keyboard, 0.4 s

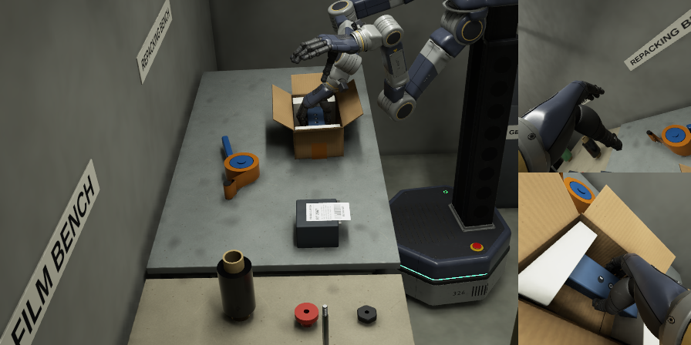R 109 1056 1836, 3 100 0, -100 3 -1, 54, tips 15 13 125, 21 81 126, 4 81 125, -13 81 122, -27 80 109. L 83 745 1609, -66 72 -20, 69 69 21, 96, tips 15 12 123, 21 -106 124, 4 -106 125, -13 -107 122, -28 -104 102. Base. Camera 1113, -4 56 83, 100 8 0

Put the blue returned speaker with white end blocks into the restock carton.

R> w1 z24 thumb 0 -14 0 index 0 11 0 middle 0 12 0 ring 0 12 0 little 0 12 -1
